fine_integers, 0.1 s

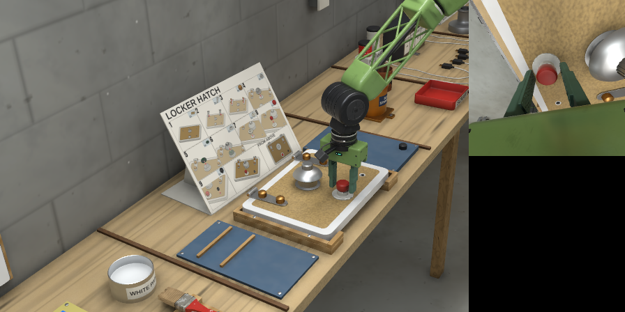R 986 164 63, 1 0 -100, 61 -79 1, 46. Base. Camera 1587 1500 979, -20 -85 -48, -96 27 -7
98630,16445,6274,29678,10176,86,4609,0,0,0

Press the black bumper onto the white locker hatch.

97878,15941,9074,29673,10177,83,4609,9,9,0
